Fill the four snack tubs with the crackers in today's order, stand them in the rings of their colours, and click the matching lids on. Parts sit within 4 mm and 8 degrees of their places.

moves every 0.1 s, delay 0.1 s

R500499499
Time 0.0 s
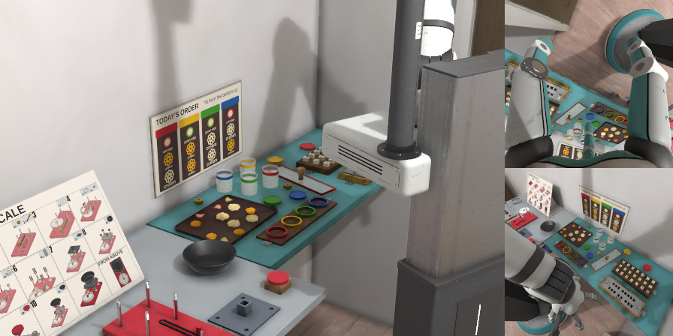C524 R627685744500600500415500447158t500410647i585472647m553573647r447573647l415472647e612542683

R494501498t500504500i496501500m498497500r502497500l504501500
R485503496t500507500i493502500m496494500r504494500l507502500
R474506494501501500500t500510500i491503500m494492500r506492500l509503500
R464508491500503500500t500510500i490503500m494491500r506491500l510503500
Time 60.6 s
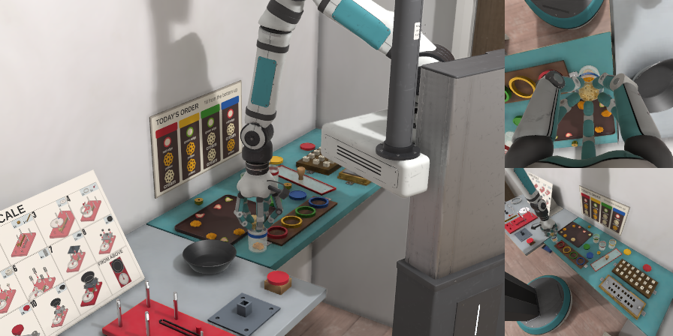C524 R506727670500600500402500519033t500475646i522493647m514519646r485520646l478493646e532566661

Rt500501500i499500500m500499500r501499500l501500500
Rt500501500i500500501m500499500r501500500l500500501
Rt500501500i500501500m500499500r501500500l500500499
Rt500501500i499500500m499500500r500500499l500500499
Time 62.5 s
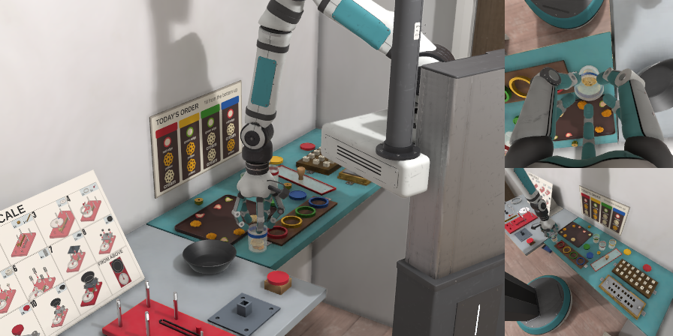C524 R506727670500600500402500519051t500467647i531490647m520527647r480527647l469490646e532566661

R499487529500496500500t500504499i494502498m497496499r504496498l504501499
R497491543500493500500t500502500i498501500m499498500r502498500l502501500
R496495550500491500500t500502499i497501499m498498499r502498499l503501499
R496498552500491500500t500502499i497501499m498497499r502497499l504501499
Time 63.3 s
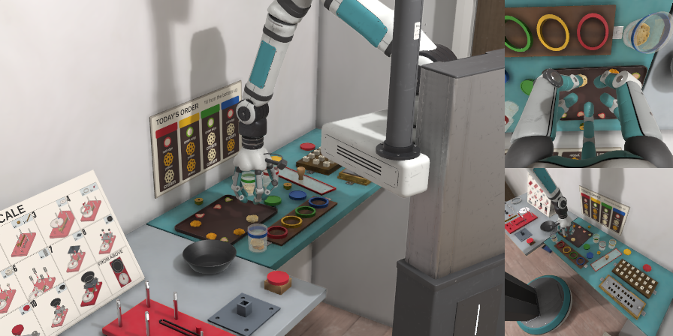C524 R503723704500600499400500499040t500471646i525492646m517522646r484522645l474491646e540568679

R500505508t500498501
R501501502
Rr499501501
hold
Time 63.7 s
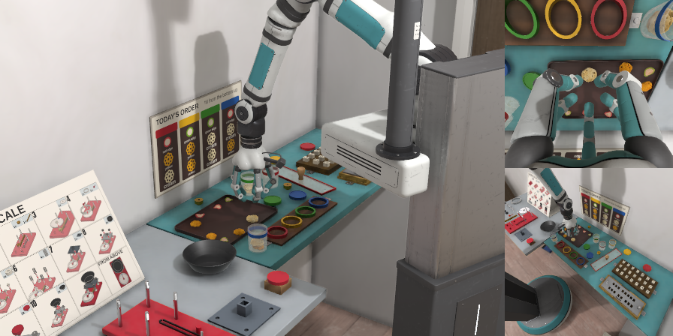C524 R502725710500600499400500498042t500471646i527491646m517523647r483524646l472491646e540572682

Ri501500500
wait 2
R501506499
R501515499
R501523499
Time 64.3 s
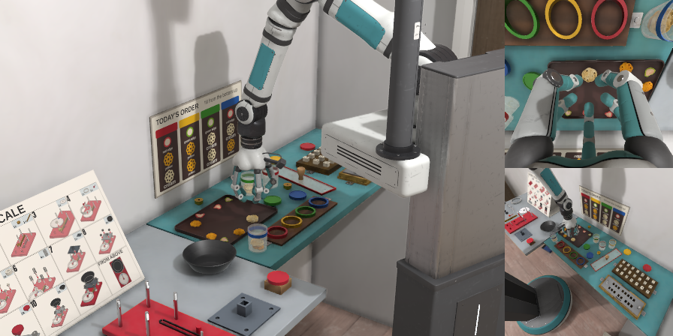C524 R502726710500600500400500498042t500471646i528491646m517523647r483524647l472491647e539572682

R501527499
R502524498501499501500
R502517499
R501512499
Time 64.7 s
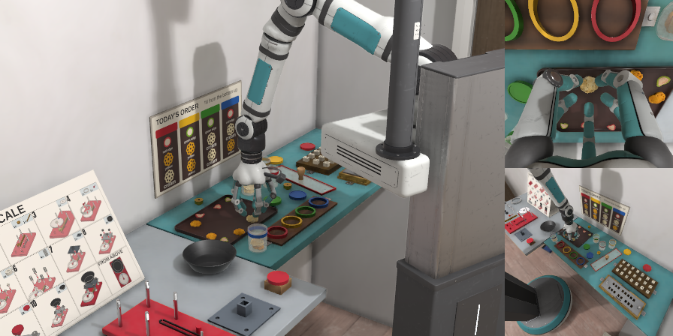C524 R502737709500600500400500497042t500471646i528491646m517523647r483524647l472491647e536581684

R501509500
R501505500
hold
hold
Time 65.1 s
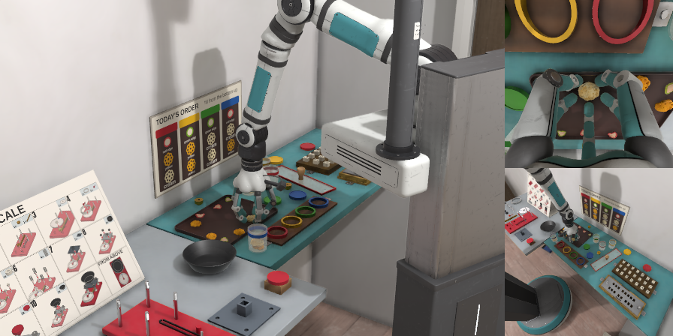C524 R502741709500600500400500497042t500471646i528491646m517523647r483524647l472491647e535585685

Rt500501500i499500500m499499500r501498500l502500500
Rt500504500i496501500m497496500r503496500l505501500
Rr503495500
Rt500505500i496501500m497496500r503495500l505502500
Rt500502500m499499500r501499500l502501500
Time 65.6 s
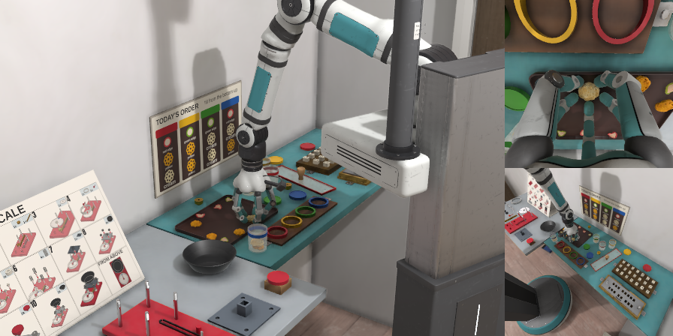C524 R502741709500600500400500497035t500474646i525492647m515520647r485521647l476492647e535585685

Rt500502499i496502498m497497498r503496498l504502498
hold
hold
Rr502497498
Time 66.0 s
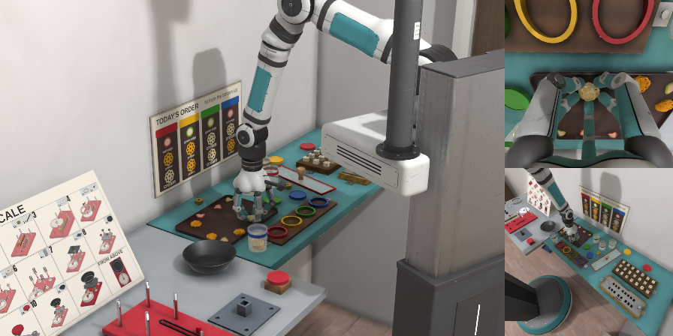C524 R502741709500600500400500497032t500476646i524492646m514519646r486519647l477492647e535585685

hold
hold
R501489500
R502477501
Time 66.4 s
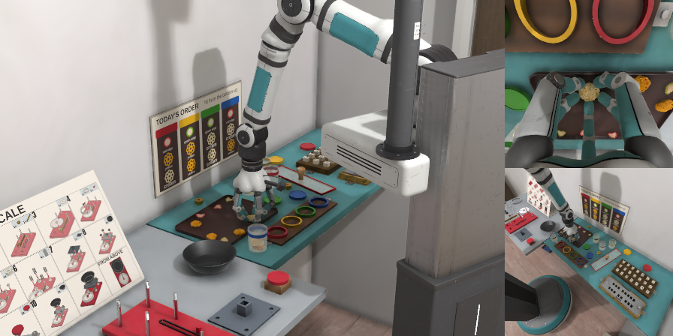C524 R502741709500600500400500497031t500476646i524492646m514519646r486519646l477492646e535585685

R503465506500501500500
R505459513500502500500
R507464528500503500500
R510474540499504500500
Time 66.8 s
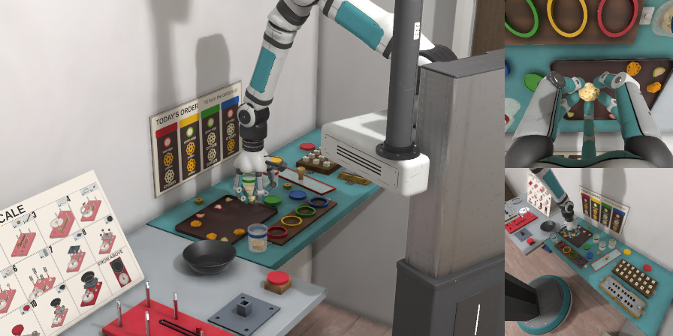C524 R503726714499600501400499499031t500476646i524492646m514519646r486519646l477492646e540574684

R512485548499504500500
R513493551500503499500
R513497551501503499500
R513498551501503500500
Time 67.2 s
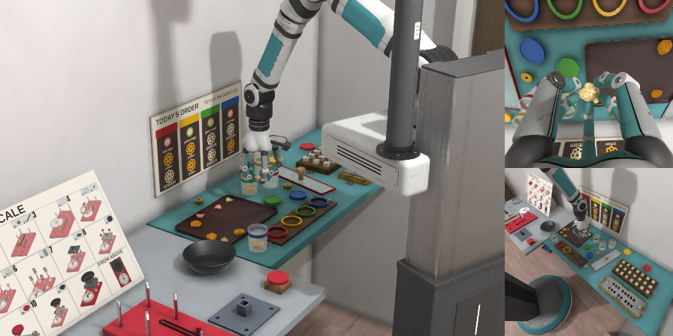C524 R508720735500600500400500504031t500476646i524492646m514519646r486519646l477492646e547573691

R514498551500504500500
R513498551500504500500
R512498549501503500500
R512498545501502500500
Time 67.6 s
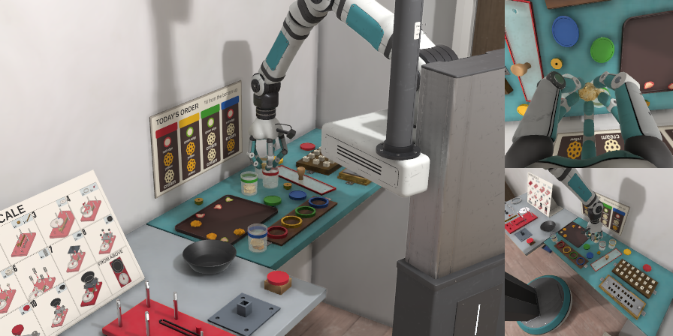C524 R514720760500600499401500510031t500476646i524492646m514519646r486519646l477492646e554583703

R510498535
R507499523
R503499511
hold
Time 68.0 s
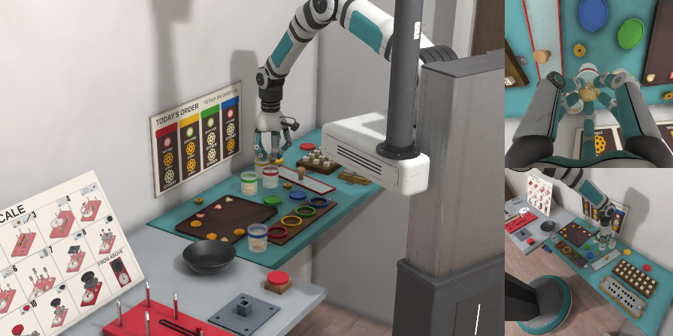C524 R517720771500600500401500511031t500476646i524492646m514519646r486519646l477492646e557588707

R501499499
Ri496501498
hold
hold
